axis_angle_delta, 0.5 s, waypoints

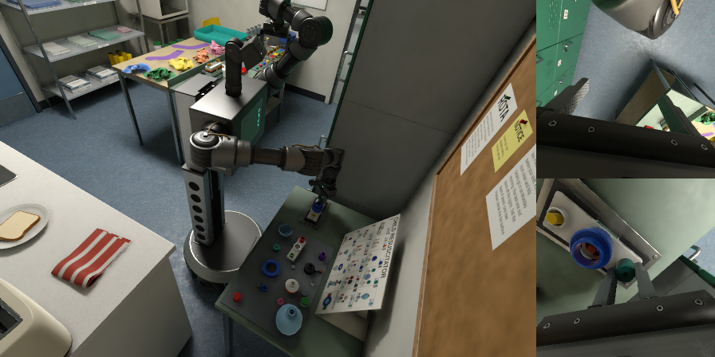R 506 97 793, 0 0 -100, -71 70 0, 29. L 75 380 1361, -6 14 -99, -99 -12 4, 110. Base. Camera 484 -893 1807, -19 69 -69, 93 35 9

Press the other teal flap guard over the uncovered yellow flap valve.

right position: 0.0 -0.1 0.6; rotation: -0.52 0.64 -0.56 0.1; gripper: 4.4
left position: 0.0 0.0 0.0
base: 0.0 0.0 0.0
